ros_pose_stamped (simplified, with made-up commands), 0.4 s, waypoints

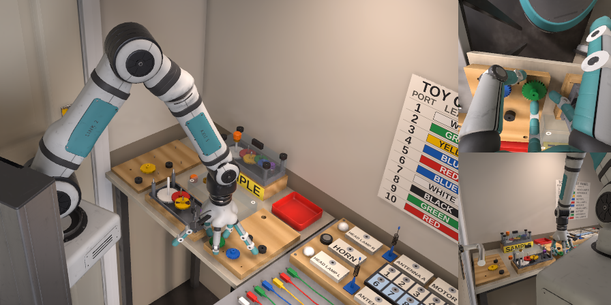R 381 -264 837, 0 0 -100, 92 40 0, 56, tips 0 -36 146, 111 -36 131, 21 30 147, -21 29 146, -105 -34 136. Base. Camera -640 -737 1928, 75 34 -58, 45 -89 7
pose: {position: {x: 0.3807, y: -0.2636, z: 0.8365}, orientation: {x: -0.549, y: -0.836, z: 0.001, w: 0.001}}
gripper: {position: 0.0560}
thumb: {thumb_x: 0.0000, thumb_y: -0.0358, thumb_z: 0.1465}
index: {index_x: 0.1109, index_y: -0.0360, index_z: 0.1308}
middle: {middle_x: 0.0211, middle_y: 0.0296, middle_z: 0.1465}
ring: {ring_x: -0.0212, ring_y: 0.0288, ring_z: 0.1461}
little: {little_x: -0.1053, little_y: -0.0342, little_z: 0.1359}
base: {forward: 0.0000, left: 0.0000, turn_left: 0.000}

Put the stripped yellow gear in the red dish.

pose: {position: {x: 0.3808, y: -0.2628, z: 0.8524}, orientation: {x: -0.549, y: -0.836, z: 0.001, w: 0.001}}
gripper: {position: 0.0551}
thumb: {thumb_x: 0.0000, thumb_y: -0.0359, thumb_z: 0.1465}
index: {index_x: 0.1128, index_y: -0.0367, index_z: 0.1297}
middle: {middle_x: 0.0208, middle_y: 0.0295, middle_z: 0.1465}
ring: {ring_x: -0.0211, ring_y: 0.0288, ring_z: 0.1461}
little: {little_x: -0.1125, little_y: -0.0366, little_z: 0.1291}
